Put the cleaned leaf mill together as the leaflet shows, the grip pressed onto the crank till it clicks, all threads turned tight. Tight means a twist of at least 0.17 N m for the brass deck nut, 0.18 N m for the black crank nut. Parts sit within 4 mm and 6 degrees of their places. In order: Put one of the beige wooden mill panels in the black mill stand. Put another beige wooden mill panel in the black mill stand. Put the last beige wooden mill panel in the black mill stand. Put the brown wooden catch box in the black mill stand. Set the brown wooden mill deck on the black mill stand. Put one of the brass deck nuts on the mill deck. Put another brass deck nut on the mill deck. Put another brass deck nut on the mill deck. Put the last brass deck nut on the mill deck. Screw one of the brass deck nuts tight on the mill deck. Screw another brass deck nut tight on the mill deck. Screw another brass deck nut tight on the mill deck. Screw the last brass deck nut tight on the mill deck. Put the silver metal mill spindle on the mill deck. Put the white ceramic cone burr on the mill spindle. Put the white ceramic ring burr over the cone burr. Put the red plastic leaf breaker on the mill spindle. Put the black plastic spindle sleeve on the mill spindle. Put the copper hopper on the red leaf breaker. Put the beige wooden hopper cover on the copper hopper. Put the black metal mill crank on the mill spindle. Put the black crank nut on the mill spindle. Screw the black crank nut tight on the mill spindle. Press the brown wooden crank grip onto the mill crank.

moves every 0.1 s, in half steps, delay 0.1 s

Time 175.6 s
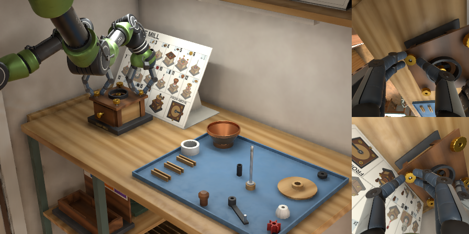C526 R463690698487599494408485464018t500481644i512515646m488516646e435629611 L424690698486599495592515536019t500520645i512485647m488483646e351648638

R499498494502584500500t500511496i500492497m500491497 L502498496500584500500t500492497m500506498
R499498494500632500500t500509497 L499498494500632500500
R499498492500654498500t500510497i500493498m500491497 L499498494500654500500t500493498
R499498492500660498500 L499498492500660498500t500491497i500507497m500506498
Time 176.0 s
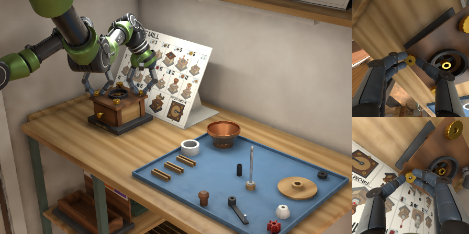C526 R463690698485599502403485516014t500483644i512513645m488514645e435625615 L424690698485599503598516484016t500519645i512486646m488485645e353648640

R499498492498652496500 L499498492498652498500t500490496i500508497
R499498492498610498500 L499498494496612496500t500489496i500509497m500507498
R499498494496564498500 L500498496496566498500
Lt500492497i500507497m500506498
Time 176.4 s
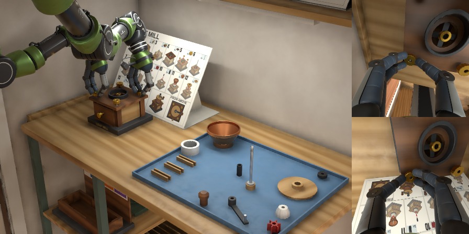C526 R463690698491599511433486573013t500483644i512513646m488514646e437619621 L424690697490599511567514427016t500518644i512486646m488485646e356647644

R500498496498510500500 Lt500494498i500506498m500504499
Rt500505498i500496498m500496498
hold
hold
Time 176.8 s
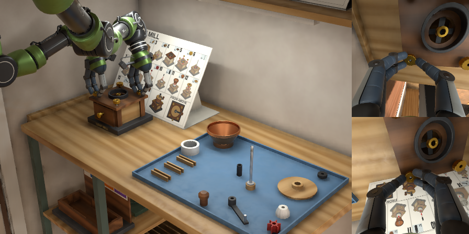C526 R463690698491599510436486576014t500483644i512513645m488514646e437618622 L424690697491599510564514424016t500519644i512485646m488485646e357647645

Rm500495499
hold
R501498494
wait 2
Ri500495499m500494498
Rt500507498i500494498m500493497
Rt500508498i500492498m500492497
Rt500508497i500492497m500491497
hold
R502500496500502500500t500504499i500496499m500496499 L500498496500502500500t500497499i500503499m500503499
R502500496500504500500t500499500i500501500m500499500 L500498496500504500500t500499500i500501500m500501500
R502500496500480500500t500498500i500502500m500501500 L502498496500480500500t500501500i500498500m500498500
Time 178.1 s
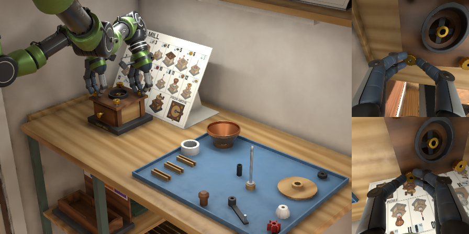C526 R463690698491599510436486576014t500483644i512514646m488515646e438618622 L424690697491599510563514424017t500519645i512485646m488485646e357647645

R502500498502430500500t500497500i500503500m500503500 L502498498502430500500t500503500i500497500m500497500
R502500500502384500500t500496500i500503500m500504500 L502498500502384500500t500504500i500496500m500496500
R500500500500354500500i500503500 L502498500502354500500i500497500
R500496500500342498500t500502501m500501500 L502498500502342498500t500497501i500502501m500502501
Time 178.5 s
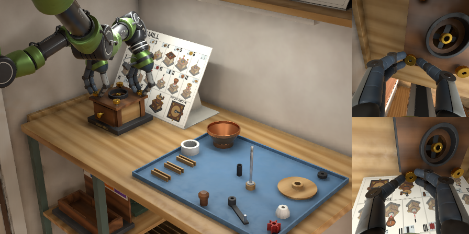C526 R463690698487599507414485548021t500480644i512517646m488519646e436623618 L424690698487599507586515452024t500523645i512482646m488482646e354648642

R500496500502340498500t500502501 L502498500502340498500t500497501
R502496500502364498500t500503501i500501501m500501500 L502498502502366496500t500496500i500503500
R504498498502408498500t500501500i500499500m500499500 L502498502502410496500t500498499i500502499m500501499
R502498498502478498500t500506498i500496499m500495499 L502498498502478498500t500492498i500507498m500506498
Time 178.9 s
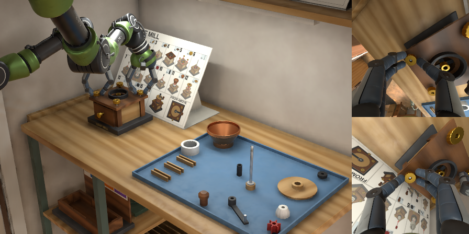C526 R463690698486599495405485472022t500480646i512519646m488519646e435629611 L424690698486599495595515528019t500520645i512484647m488484647e351648638

R500498496502552498500t500510495i500492497m500491497 L500498496500552500500t500489496i500510497m500509497
R499500494500612500500t500511495i500492497m500491497 L499498494500610500500t500492497i500508497m500507498
R497498492500646500500t500511496i500493498m500492497 L499498494500646500500t500492497
R497498494500658498500i500495499m500492498 L499498492500658498500
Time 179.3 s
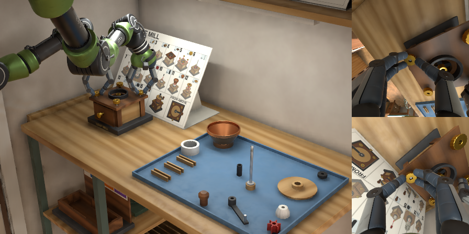C526 R463690698485599499401485495015t500483644i512514644m488516645e435626614 L424690698485599499599515505014t500518645i512486646m488487646e353648640

R497498494500662496500 L499498492498660498500t500490497i500507498m500506498
R499498494498636496500t500505499i500498500m500496499 L499498494498636498500t500495498i500504499m500503499
R499498494498594498500t500500499i500500499m500500499 L499498494498592498500t500501500i500501500m500499500
R502498496498526498500t500499500i500502500m500502500 L500498498498524498500t500502500i500499500m500498500
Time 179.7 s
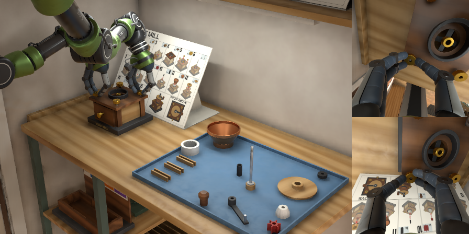C526 R463690698490599511431485571016t500483644i512514645m488517646e437620620 L424690697490599511569515429015t500518645i512486646m488486646e356647644

R504498500498450500500t500497500i500503500m500503500 L502498500498448500500t500503500i500498499m500497500
R504498500498390500500i500503500 L502500500500388500500t500504500i500497499m500496500
R502498500500356500500 L502498500500354500500t500504500i500496500m500496500
R502498498500344498500t500497501i500504502m500497501 L502498500502342498500t500498500i500501500m500501500
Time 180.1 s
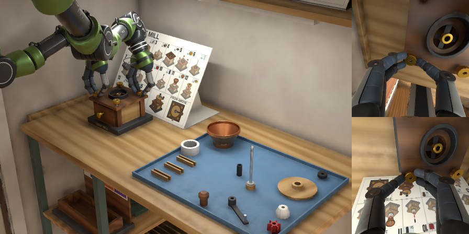C526 R463690698487599507413485548021t500480644i512517645m488519646e436623618 L424690698486599507586515452022t500522645i512483646m488483646e354648642

R500498498502342498500i500504502m500497501 L502496502502342498500t500492498i500506499m500506499
R502496500502366498500m500496501 L502498502502366498500t500487496i500510497m500510497
R504498500502408498500t500502500i500499500m500499500 L504498502504410498500t500501501i500499501m500499501
R504498498502476498500t500508498i500494498m500496498 L502498498502478498500t500497499i500501500m500499500
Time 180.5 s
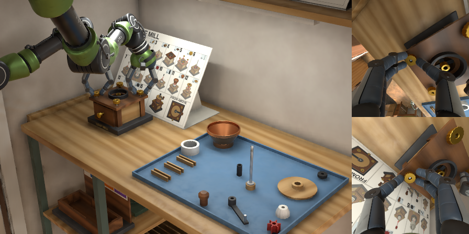C526 R463690698486599495405485472024t500477645i512520646m488517647e435629611 L424690698485599495595515528015t500519644i512486645m488487645e352648639

R502498496502552498500t500504500i500495500m500499500 L502498496502552498500t500493498i500505499m500504499
R499500492500612500500t500503501m500499500 L499500494500610500500t500490496i500507497m500508497
R499498492500646500500t500501500i500501500m500498499 L499500494500644500500t500494498i500506498m500506498
R499498492500658498500t500507498i500498499m500494498 L499500492500658498500t500494498
